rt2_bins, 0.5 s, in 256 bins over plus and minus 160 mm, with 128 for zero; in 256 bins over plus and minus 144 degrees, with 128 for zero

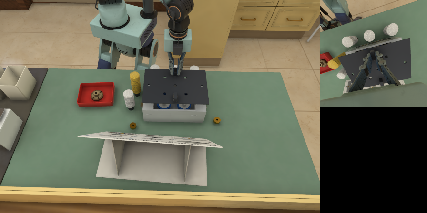R 220 391 170, 0 0 -100, -36 93 0, 13. Camera 838 583 858, -51 -22 -83, -39 92 0

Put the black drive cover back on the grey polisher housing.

0 129 126 122 128 128 128 255
